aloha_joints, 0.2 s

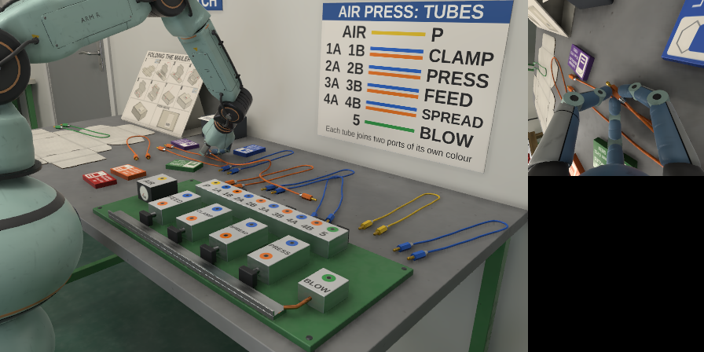R joints 6 59 80 76 46 47, 638 99 7, 32 66 -68, -30 -61 -73, 9, tips 0 -15 147, 15 4 145, -7 2 142. Torso joints 292. Base. Camera -382 -778 406, 78 52 -34, 55 -83 0
[0.110, 1.034, 1.400, 1.331, 0.799, 0.829, 0.07, 0.000, -0.015, 0.147, 0.015, 0.004, 0.145, -0.007, 0.002, 0.142, 0.292, 0.000, 0.000, 0.000]

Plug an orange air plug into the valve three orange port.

[0.110, 0.991, 1.423, 1.310, 0.804, 0.857, 0.00, 0.000, -0.015, 0.147, 0.003, 0.003, 0.140, 0.007, 0.001, 0.134, 0.292, 0.000, 0.000, 0.000]
